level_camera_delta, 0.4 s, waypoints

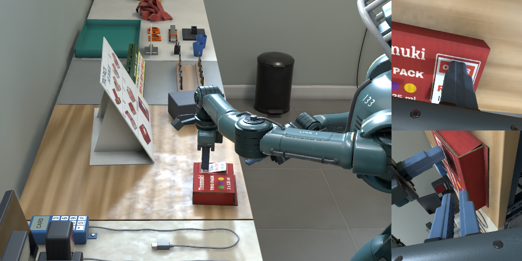R 175 862 1617, -84 31 -45, 36 93 -2, 9. L 51 878 1606, 0 100 2, 4 -2 100, 0. Base. Camera 932, 1 43 90, 100 -3 0

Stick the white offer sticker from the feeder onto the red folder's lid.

R518496507500500500501 L507493500500500500500 B500500500
